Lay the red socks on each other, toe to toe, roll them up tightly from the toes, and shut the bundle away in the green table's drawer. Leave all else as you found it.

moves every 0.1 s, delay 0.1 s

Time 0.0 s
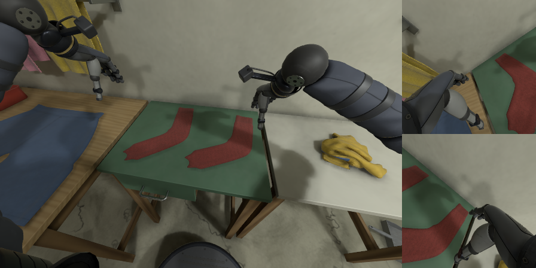C545 R549574346500600500512500599096t515488623i521606624m504606625r487607622l472604602e614554286 L427554356500600500488500401096t515512623i521394624m504394625r487393622l472396602e378554287 E507545

hold
R500498500 L500498500
R500492500e500492500 L500492500e500492500
R500484500e500484500 L500485500e500484499
R500478499e499480501 L500478499e501481501
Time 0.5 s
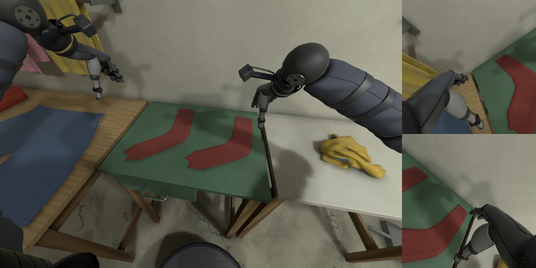C545 R549573346500600500512500599096t515488623i521606624m504606625r487607622l472604602e614553286 L427554356500600500488500401096t515512623i521394624m504394625r487393622l472396602e378553287 E507545

R500478499e499481501 L500477499e502482503
R500478500e499480501 L500478500e501481502
R500479500e500478500 L500479500e500479500
R500478500e500477500 L500478500e500477499
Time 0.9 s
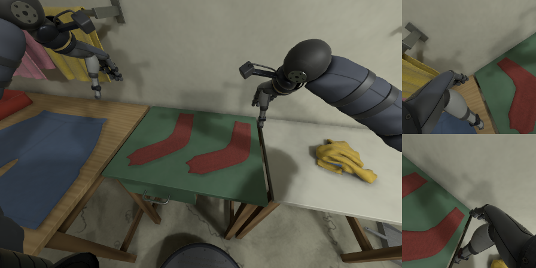C545 R549572346500600500512500599096t515488623i521606624m504606625r487607622l472604602e614553287 L427552356500600500488500401096t515512623i521394624m504394625r487393622l472396602e378553288 E507545

R500480500e500480500 L500480500e499479499
R500481500e500481500 L500481500e500480500
R500481500e500480500 L500481500e500480500
R500479500e500479500 L500479500e500479500
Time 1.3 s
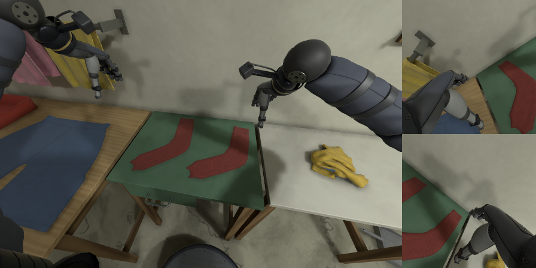C545 R549572346500600500512500599096t515488623i521606624m504606625r487607622l472604602e614553287 L427553356500600500488500401096t515512623i521394624m504394625r487393622l472396602e378553288 E507545

R500479499e500479500 L500479500e499479499
R500484499e501481499 L500483499e498480497
R500491500e501488499 L500491499e498487497
hold
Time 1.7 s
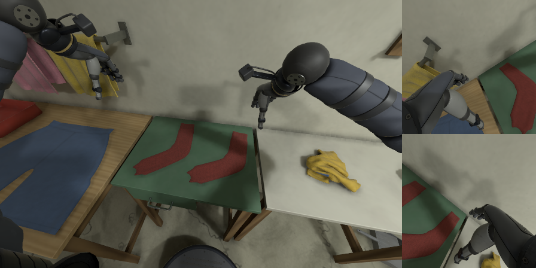C545 R549574346500600500512500599096t515488623i521606624m504606625r487607622l472604602e614554287 L427554356500600500488500401096t515512623i521394624m504394625r487393622l472396602e378553287 E507545

hold
hold
hold
hold
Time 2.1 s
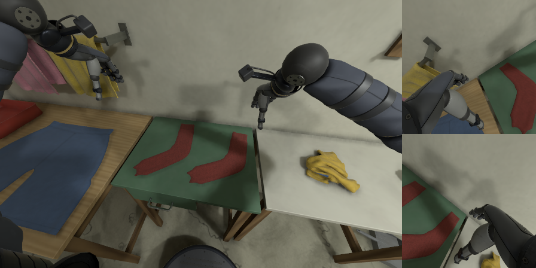C545 R549574346500600500512500599096t515488623i521606624m504606625r487607622l472604602e614554286 L427554356500600500488500401096t515512623i521394624m504394625r487393622l472396602e378553287 E507545

L500499500 B497500504
R500500500 B489500515
B477499530
L497498495 B466499546
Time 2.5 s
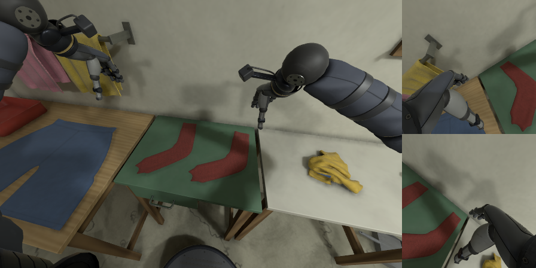C545 R549574345500600499512501599096t515488623i521606624m504606625r487607622l472604602e613554285 L427554356499600499488499401096t515512623i521394624m504394625r487393622l472396602e377553286 E507545

R496496495 B456498557
B450497566
L500499498 B447496571
B447496570
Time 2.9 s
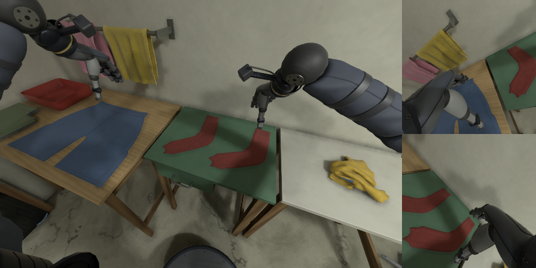C545 R549573346500600500512500599096t515488623i521606624m504606625r487607622l472604602e614554287 L427554356500600500488500401096t515512623i521394624m504394625r487393622l472396602e378553287 E507545

B449497564
B454498557
B462498548
B473499536
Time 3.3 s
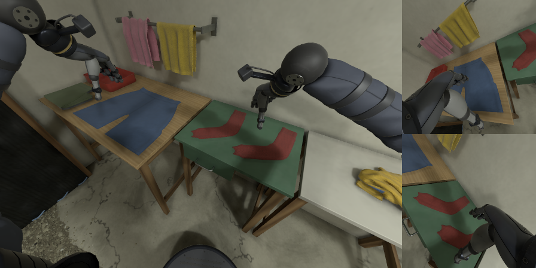C545 R549573346500600500512500599096t515488623i521606624m504606625r487607622l472604602e614554288 L427553356500600500488500401096t515512623i521394624m504394625r487393622l472396602e378553288 E507545

B485499519
R503502503 L503502505 B498500506
L504501505 B511500504
B523500509
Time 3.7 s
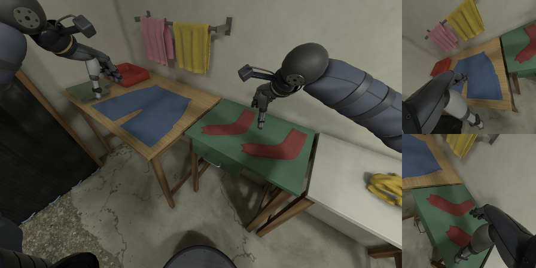C545 R549573346500600500512500599096t515488623i521606624m504606625r487607622l472604602e614554287 L427553356500600500488500401096t515512623i521394624m504394625r487393622l472396602e378553288 E507545

R500502503 B534500515
B544500520
B552501523
L500501502 B559501526
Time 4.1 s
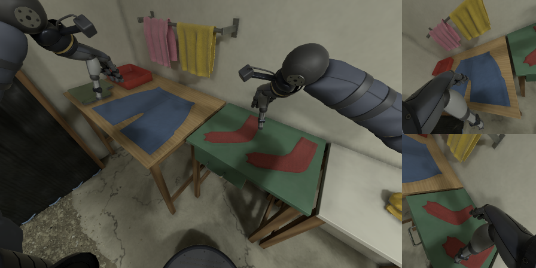C545 R549573346500600500512500599096t515488623i521606624m504606625r487607622l472604602e614554287 L427554356500600500488500401096t515512623i521394624m504394625r487393622l472396602e378553288 E507545

B563501526
B565502526
R499500501 B564502527
B561501524
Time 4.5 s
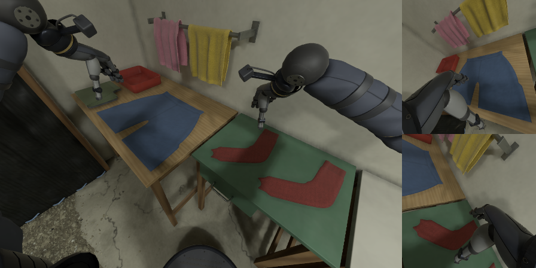C545 R549574346500600500512500599096t515488623i521606624m504606625r487607622l472604602e614554286 L427554356500600500488500401096t515512623i521394624m504394625r487393622l472396602e378553287 E507545

B555501520
B547501519
B538501516
R500498497 B527501510
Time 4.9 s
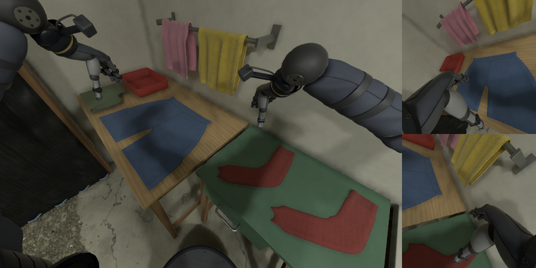C545 R549574346500600499512501599096t515488623i521606624m504606625r487607622l472604602e614554286 L427554356500600500488500401096t515512623i521394624m504394625r487393622l472396602e378553287 E507545

B515500505
B505500498
R501498496 B500500488
B498500475
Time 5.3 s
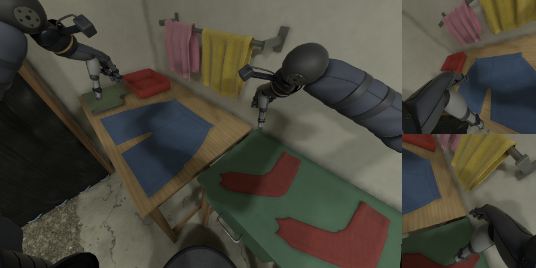C545 R549573346500600500512500599096t515488623i521606624m504606625r487607622l472604602e614554287 L427554356500600500488500401096t515512623i521394624m504394625r487393622l472396602e378553287 E507545

L502500500 B498500461
R502501501 L503501502 B499500449
B499500440
R502500499 L502499500 B498500433
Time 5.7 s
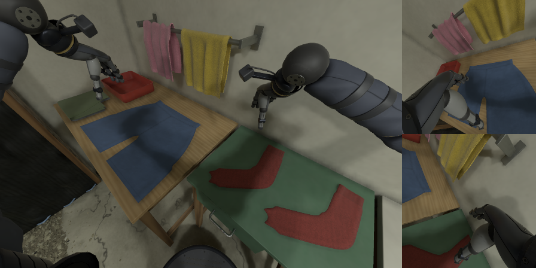C545 R549574345500600500512500599096t515488623i521606624m504606625r487607622l472604602e612554289 L428554356500600500488500401096t515512623i521394624m504394625r487393622l472396602e376553284 E507545

L501499499 B498500428
B498500425
B498500425
B498500427
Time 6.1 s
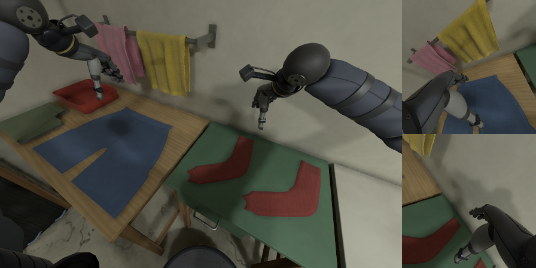C545 R550574345500600500512500599096t515488623i521606624m504606625r487607622l472604602e614554286 L428554356500600500488500401096t515512623i521394624m504394625r487393622l472396602e378553288 E507545

B498500432
B498500440
B498500449
B499500460
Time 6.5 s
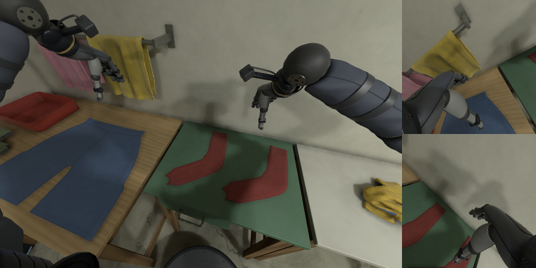C545 R549574345500600500512500599096t515488623i521606624m504606625r487607622l472604602e614554286 L428554356500600500488500401096t515512623i521394624m504394625r487393622l472396602e378553288 E507545

B499500473
R499500501 L498500500 B500500486
R498500501 L497500499
hold
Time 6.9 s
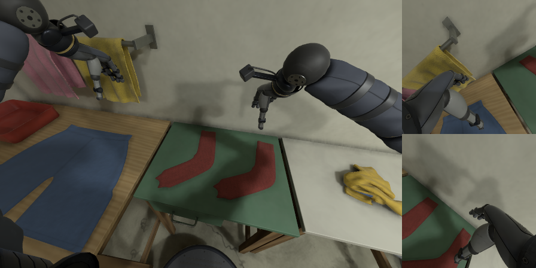C545 R549574346500600500512500599096t515488623i521606624m504606625r487607622l472604602e614554286 L427554356500600500488500401096t515512623i521394624m504394625r487393622l472396602e378553288 E507545

hold
hold
hold
E497502
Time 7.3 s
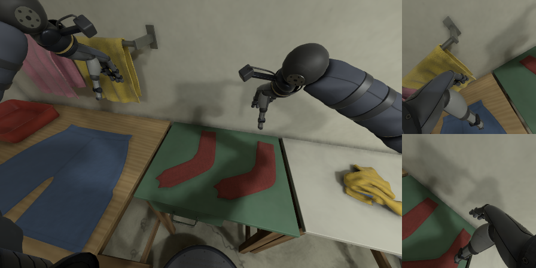C545 R549574346500600500512500599096t515488623i521606624m504606625r487607622l472604602e614554286 L427554356500600500488500401096t515512623i521394624m504394625r487393622l472396602e378553287 E507545

E484514
E465531
E456539
E465531
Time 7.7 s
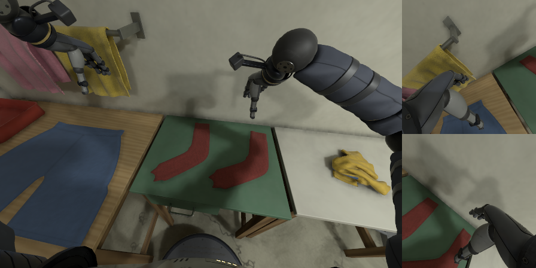C552 R533571353500600500499500600096t515488623i521606624m504606625r487607622l472604602e605551302 L411551347500600500501500400096t515512623i521394624m504394625r487393622l472396602e371551272 E499552

hold
hold
hold
hold
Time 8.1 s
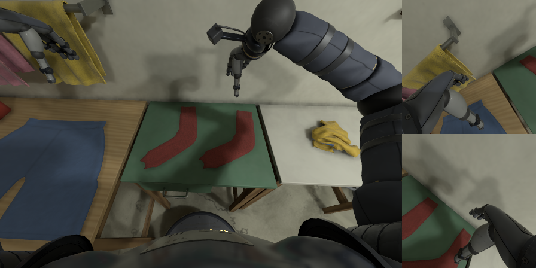C554 R528570354500600500494500600096t515488623i521606624m504606625r487607622l472604602e602550308 L406551343500600500506500400096t515512623i521394624m504394625r487393622l472396602e369550267 E497554

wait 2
R500500495t500503501i500497501m500497500r500497500l500498501
R500500490t500511501i500489501m500488500r500488500l500491504
R500500483t500512501i500489501m500488500r500488500
R499500479t500511500i500489500m500488500r500489500
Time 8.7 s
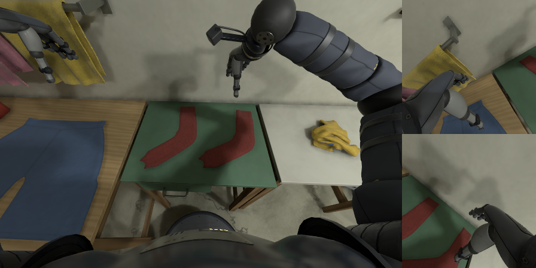C554 R528570352500600500494500600089t515495625i521598626m504599625r488599622l472599605e603550307 L406551343500600500506500400096t515512623i521394624m504394625r487393622l472396602e369550267 E497554

R499500481t500511501i500495501m500498500r500495500l501496502
R499499487t500502500i500498500m500497500
R500500494t500513500i500494500m500496500r500499500
Rt501524498i500487500m500492500l500499501
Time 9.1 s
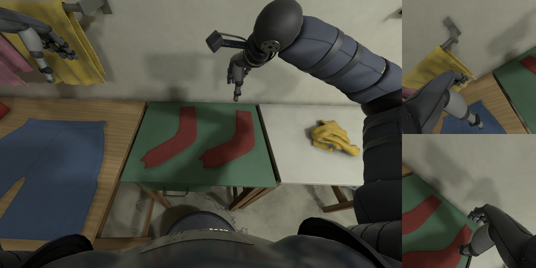C554 R527570345500600500494500600072t515505625i521591626m504592625r488592622l473594607e604550306 L406550343500600500506500400096t515512623i521394624m504394625r487393622l472396602e369550267 E497554

R500500500t500501500i500501500m500499500
Rt500489500m500502500
Ri500508499
hold
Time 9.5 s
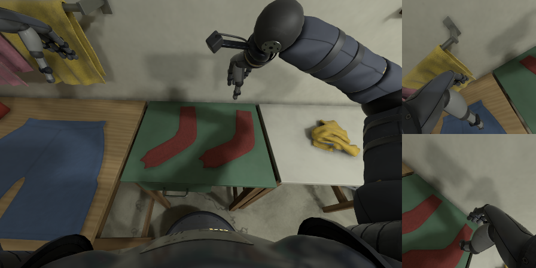C554 R527570344500600500494500600066t515508625i521589626m504590625r488592622l473592608e604550306 L406551343500600500506500400096t515512623i521394624m504394625r487393622l472396602e369550267 E497554

hold
R499501499499500502500
R497501497498501504500
R495502496497502506500e502501499
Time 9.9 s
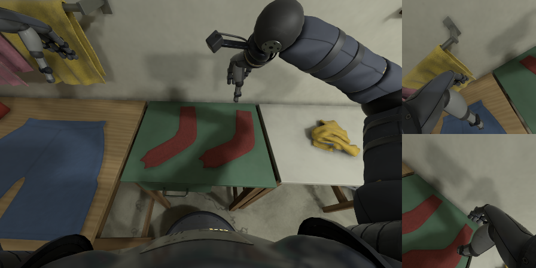C554 R527571344498600499494501600072t515503625i521591625m504590625r488592622l473592608e604551306 L406551343500600500506500400096t515512623i521394624m504394625r487393622l472396602e369550267 E497554

R493503494496503508500e503499499
R491503492495504510500e505500498
R489502490493505513500e506500497
R487502489491506515500e507499495 Le500501500
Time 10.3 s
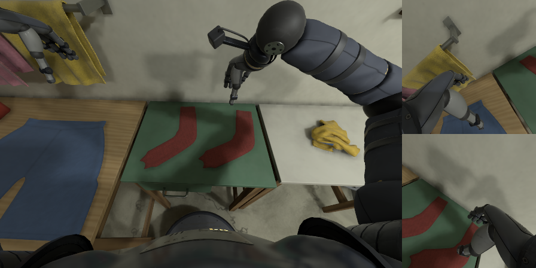C554 R523572341485599493499507600072t515503625i521591625m504590625r488592622l473592608e606551305 L406551343500600500506500400096t515512623i521394624m504394625r487393622l472396602e369550266 E497554

R486501487489507517500e508500495
R485499485487508519500e509501494
R484497483484510521500e509501493
R482495481482512522500e509500493
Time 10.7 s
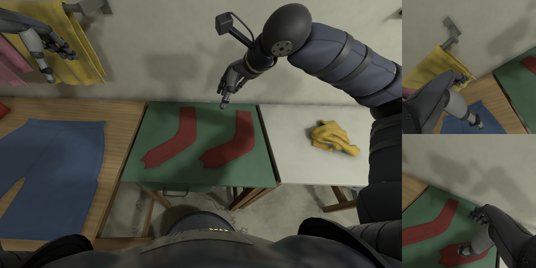C554 R515572335458588479506525597073t515503625i521591625m504591625r488592622l473592608e609551302 L406551343500600500506500400096t515512623i521394624m504394625r487393622l472396602e369550267 E497554

R482492481479514523500
R483489481476515524500e511501492
R484485481473517524500e512498490
R485480482470519525500e512498489
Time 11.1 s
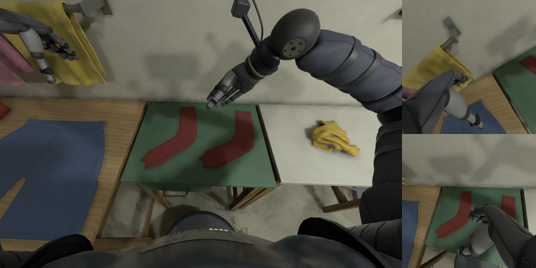C554 R506566326426558467511559580073t515503625i521591625m504591625r488592622l473592608e613551299 L406551343500600500506500400096t515512623i521394624m504394625r487393622l472396602e369550267 E497554

R487477483466520525500e512499489
R489475486462520525500e512500488
R492472490459521525500e511501488
R495469495456521524500e512501487 Le500501501
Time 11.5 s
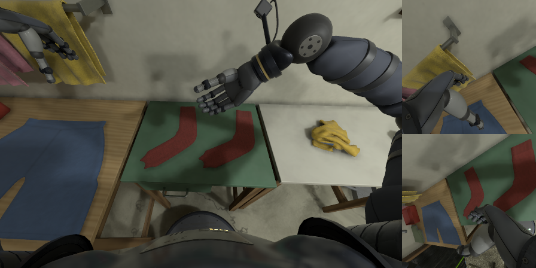C554 R500554319403509476500593537073t515503625i521591625m504591625r488592622l473592608e618551294 L406551343500600500506500400096t515512623i521394624m504394625r487393622l472396602e369551267 E497554

R499468499453521524500e512501487
R503468503449521524500e513501485
R507470508446520524500e512502485
R511472512445519524500e511500485
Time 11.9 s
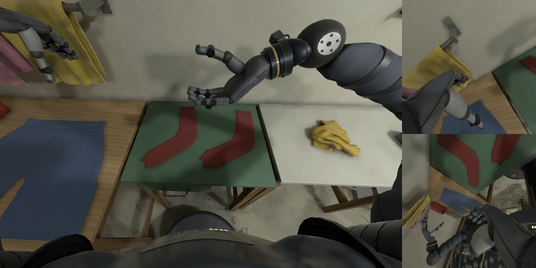C554 R500539321406471518467590471073t515503625i521591625m504591625r488592622l473592608e623551288 L406551343500600500506500400096t515512623i521394624m504394625r487393622l472396602e369551267 E497554

R514476516443518524500
R517479520441516526500
R521482524440515528500
R525486528439515530500
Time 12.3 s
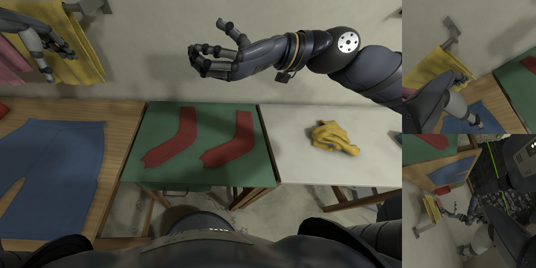C554 R507529331428477566430522432073t515503625i521591625m504591625r488592622l473592608e628551281 L406551343500600500506500400096t515512623i521394624m504394625r487393622l472396602e369551267 E497554

R528492532439516533500
R530499535441517535500
R531507537446519535500
R531514538453520531500
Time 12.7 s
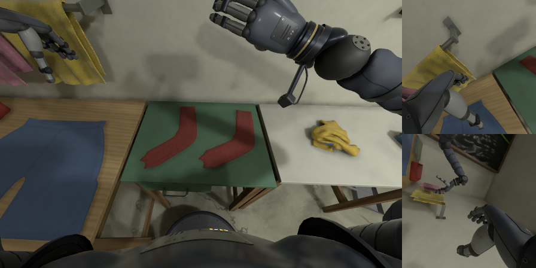C554 R520528346449518584429435471073t515503625i521591625m504591625r488592622l473592608e630553276 L406550343500600500506500400096t515512623i521394624m504394625r487393622l472396602e369551267 E497554

R529522536460521526500
R527529533466522521500
R525534529471522515500
R523538524474521510500e495512509
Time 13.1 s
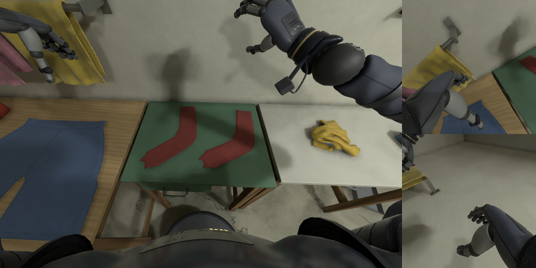C554 R533540361463550578460415535073t515503625i521591625m504591625r488592622l473592608e630556277 L406550343500600500506500400096t515512623i521394624m504394625r487393622l472396602e369551267 E497554

R521542517475520507500e491516512
R519544511476519504500e491516512
R518544506477517501500e491515511
R517543501478515499500e492514509
